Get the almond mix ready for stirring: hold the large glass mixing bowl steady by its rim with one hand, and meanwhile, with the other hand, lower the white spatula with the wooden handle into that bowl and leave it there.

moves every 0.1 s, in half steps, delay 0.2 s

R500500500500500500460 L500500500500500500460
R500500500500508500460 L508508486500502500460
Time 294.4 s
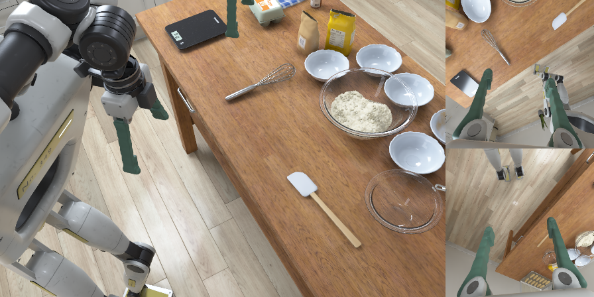C552 R446665383500600500533500595124e409588318 L496673486500600500467500406124e427590514

R500500500500522500460 L520522465498504499460
R501500498500540500460e500500500 L532536444498508496460
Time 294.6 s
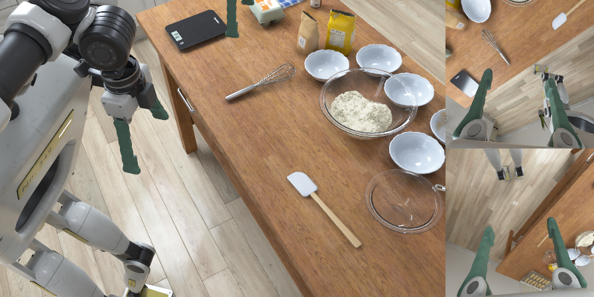C552 R446665383500600500533500594122e409588318 L496673486500600500467500406121e427590514

R503500499500556500460e497498501 L540544429496512495460
R500500500500566500460e498498499 L543548423495514493460
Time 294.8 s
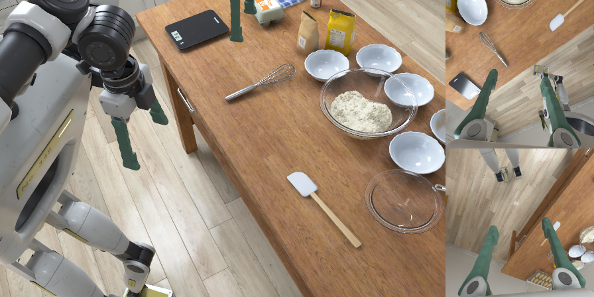C552 R446665383500600500540500592104e410588318 L498675482500600500466500406102e430591513

R500500500500574500467e500500500 L544552422493514492468e559532497
R500500500500576500500e501500498 L543552421492516491500e563540499
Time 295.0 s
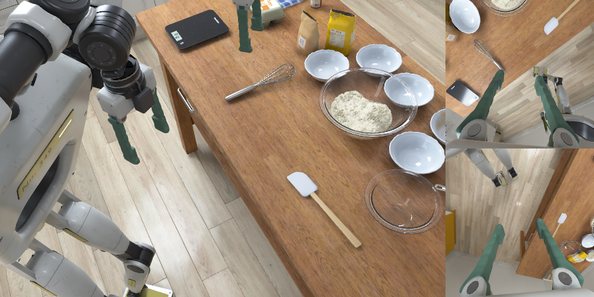C552 R446665383500600500558500581075e409588319 L502680475502600499462499408074e436592511

R502500501500576500500e501502498 L544554422492518491500
R500500500500576500500e501500498 L546554423492520491500
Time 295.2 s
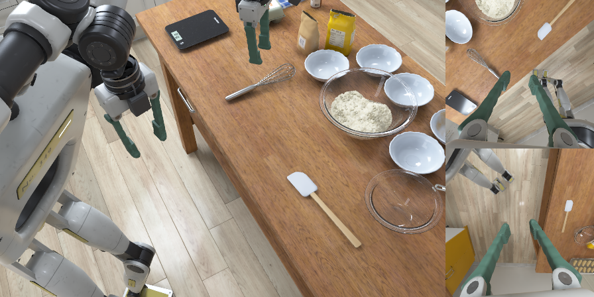C552 R446665383500600500583500556042e409588319 L508687464505600496455499411042e442595510

R498502499500578500500e499500497 L544554422490520490500
R500500500500578500500e499500497 L542554422490522490500e557544489
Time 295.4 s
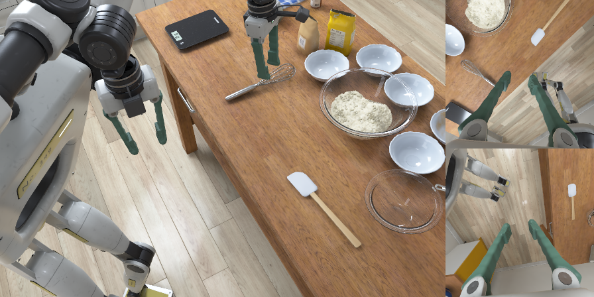C552 R446665383500600500596500529042e409588319 L513693455507599493449498414042e449598508

R500500500500576500500e499500497 L541556424490522490500e559548485
R502500501500576500500e499500497 L543560428490520490500
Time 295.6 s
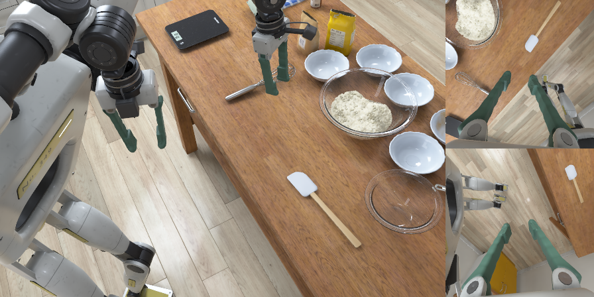C552 R446665383500600500600500500042e409588319 L518699446510599489442497418042e455601505

R500500500500578500500e499500497 L543562428490520490500e553544475
R500500500500578500500e501502498 L541562427493522489500e555552476
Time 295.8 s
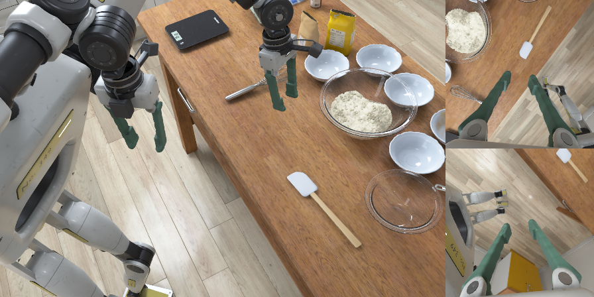C552 R446665383500600500596500471042e409588319 L523705438512598485436496424042e462606503

R500500500500576500500e501502498 L540564429493522489500e552554472
R500500500500576500500e498500499 L539568430492520491500e552560474
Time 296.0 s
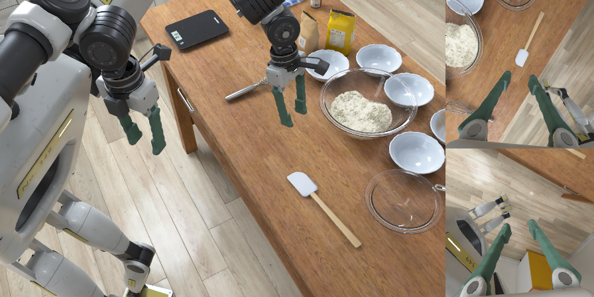C552 R446665383500600500583500444042e409588319 L527712430514597481430496429042e468610499

R500500500500578500500e498498499 L537570434492518491500e549564475
R500500500500578500500e501500498 L536574437492516491500e546570476
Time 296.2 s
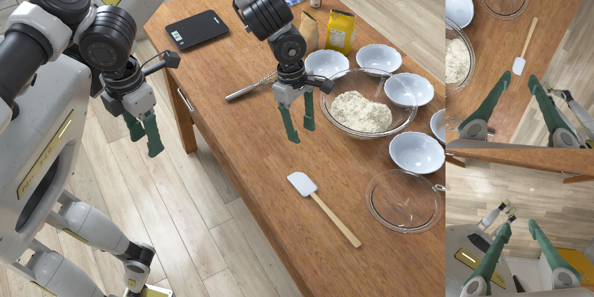C552 R446665383500600500568500427042e409588319 L530718424515596479425497434042e474616496

R500500500500576500500e501500498 L534578441492516491500e540566470
R500500500500574500500e500502500 L532584447493514492500e537572471
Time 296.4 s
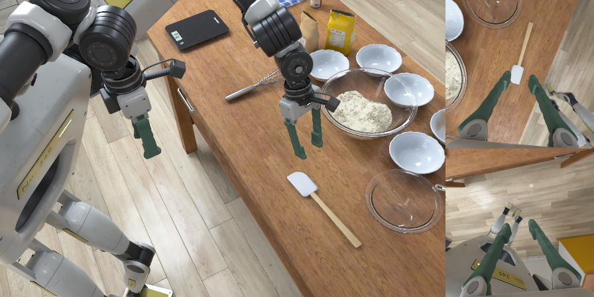C552 R446665383500600500537500407042e409588319 L536728415517595474420498440042e480623492

R500500500500570500500e498500499 L528584451495512493500e535576471
R500500500500558500500 L521582463496508495500
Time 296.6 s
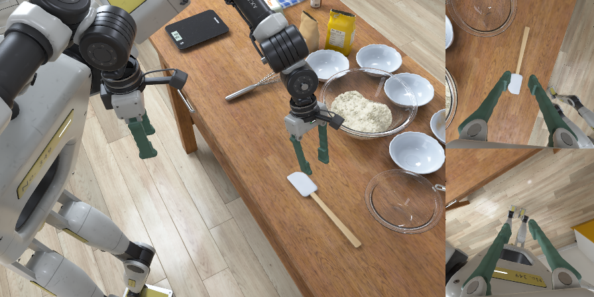C552 R446665383500600500509500400042e409588318 L539737409518594471416499445042e484630488

R500498500500542500500e500500500 L516570477498504496500
R499500502500526500500 L509546489
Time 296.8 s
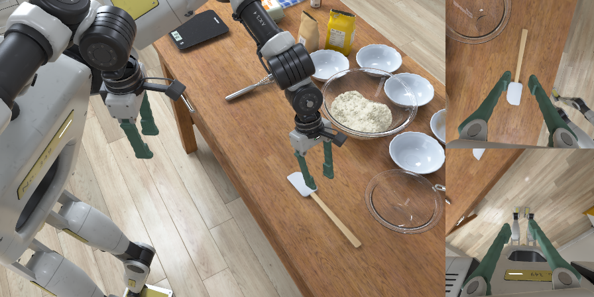C552 R446665383500600500483500401042e409588318 L542746404518593469414499448042e489639485

L503518495
hold
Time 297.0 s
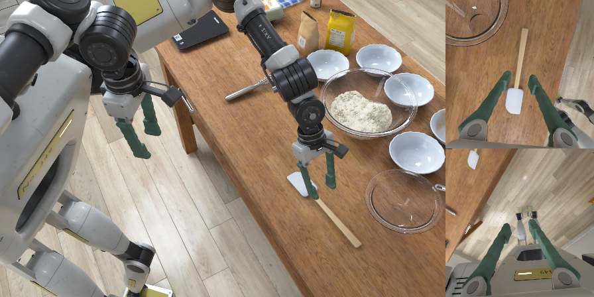C552 R446665383500600500472500404042e410588318 L543752402518593468414499449042e491644481

hold
L502502501
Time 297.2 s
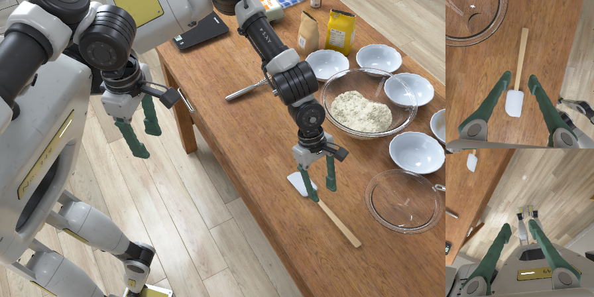C552 R446665383500600500467500406042e410588318 L543754401519593468414500449042e491645481

L504516498
L506534494
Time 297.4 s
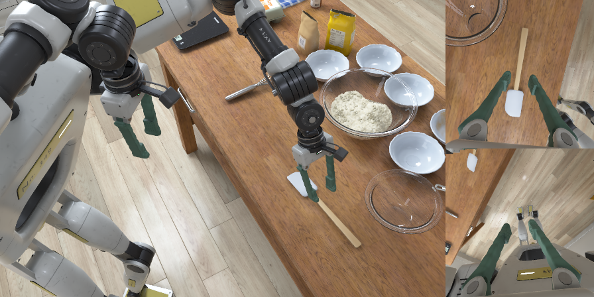C552 R446665383500600500467500405042e410588318 L543754401519593468414500449042e491645481

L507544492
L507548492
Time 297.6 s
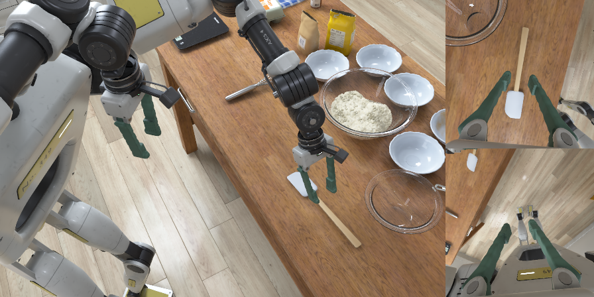C552 R446665383500600500467500405042e410588318 L544757401519593468414500449042e492646480

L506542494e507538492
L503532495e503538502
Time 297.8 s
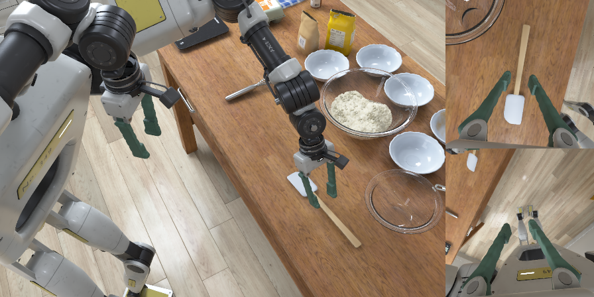C552 R446665383500600500468500405042e410588319 L544761400519593468414500449042e493649478

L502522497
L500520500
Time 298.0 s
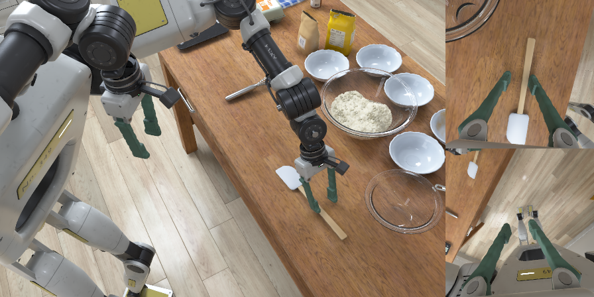C552 R446665383500600500468500405042e410588319 L545766399519593468414500449042e493653477

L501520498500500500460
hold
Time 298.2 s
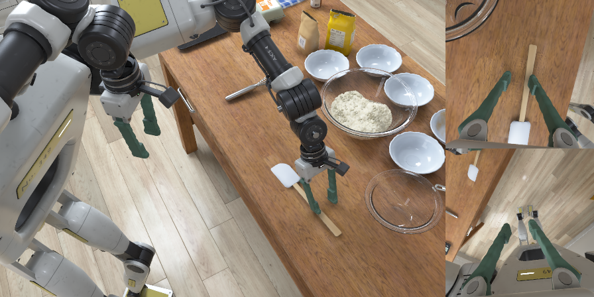C552 R446665383500600500468500405042e410588318 L545766399519593467414499449041e494656477

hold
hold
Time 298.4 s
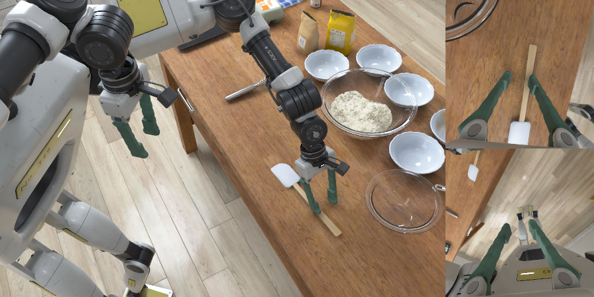C552 R445665383500600500468500405042e410588318 L545766399518592467414499450041e494656477

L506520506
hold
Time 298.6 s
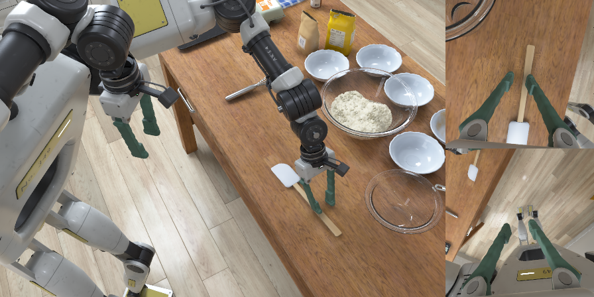C552 R446665383500600500468500405042e410588318 L545766398517592466413498450029e494656477

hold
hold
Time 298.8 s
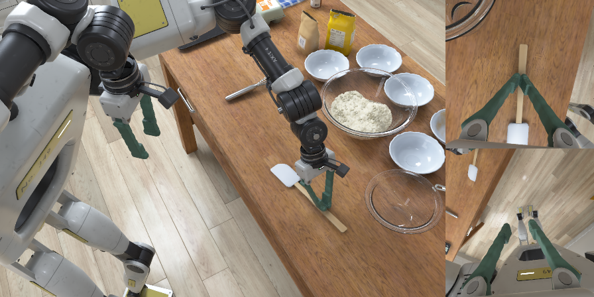C552 R446665383500600500468500405042e410588318 L545767398518592466414499450000e494656477

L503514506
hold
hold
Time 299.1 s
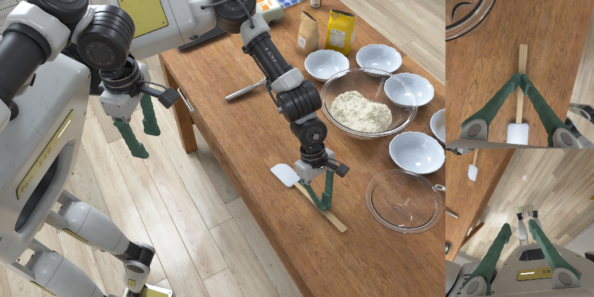C552 R446665383500600500468500405042e410588318 L545767398518592466414499450000e494656477

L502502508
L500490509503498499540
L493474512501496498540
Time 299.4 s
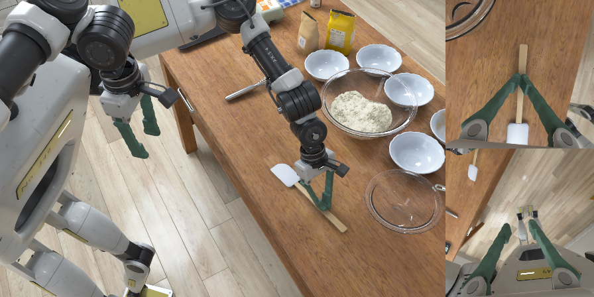C552 R446665383500600500468500405042e410588318 L545767398519592466414499450000e494656477

L487462515501494498540
L475470525500492500539
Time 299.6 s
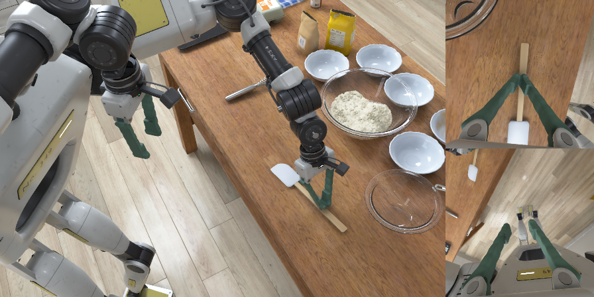C552 R446665383500600500468500405042e410588318 L545767399519593468414499449000e494655477

L470488529500490500500
L473512531500492500500
